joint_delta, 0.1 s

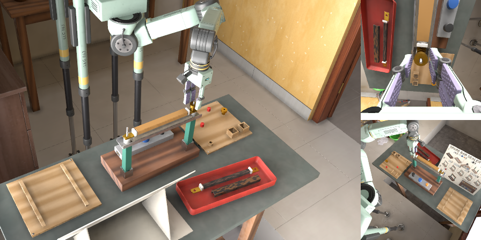R joints -60 115 74 100 62 100 37, 684 29 266, 0 1 -100, -99 -12 0, 33. Torso joints 620. Base. Camera 1525 -690 1166, -58 46 -67, 55 83 10

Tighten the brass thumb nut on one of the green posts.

R501505504497495499204500 T499 B500500500
